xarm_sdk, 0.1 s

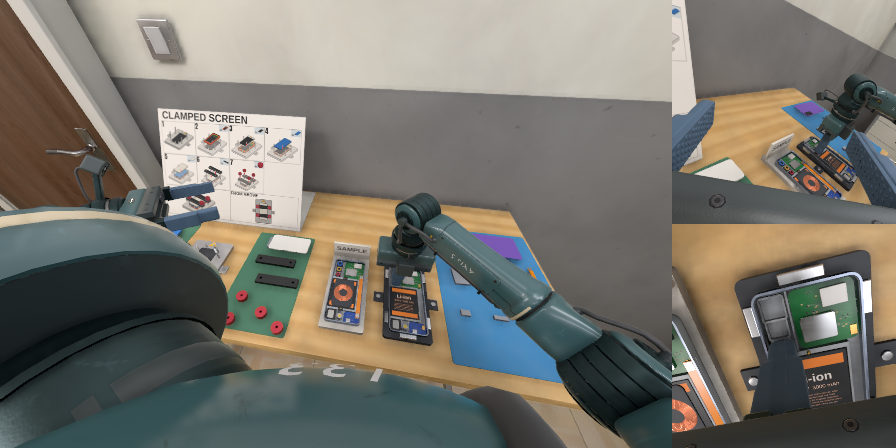R 444 100 31, 0 0 -100, 40 -92 0, 0. L 258 431 250, 87 -49 -7, -48 -86 17, 110. Base. Camera 98 45 513, 61 40 -68, 55 -84 0
right.set_servo_cartesian([443.5, 99.7, 31.4, -179.8, 0.0, 23.5])
right.set_gripper_position(0)
left.set_servo_cartesian([258.2, 430.6, 249.9, 112.6, -79.6, 38.2])
left.set_gripper_position(850)
base.move(0.0, 0.0, 0.0)

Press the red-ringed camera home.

right.set_servo_cartesian([442.8, 98.0, 18.2, -179.9, -0.1, 23.5])
left.set_servo_cartesian([258.4, 430.7, 249.7, 112.6, -79.6, 38.2])
base.move(0.0, -0.1, 0.0)
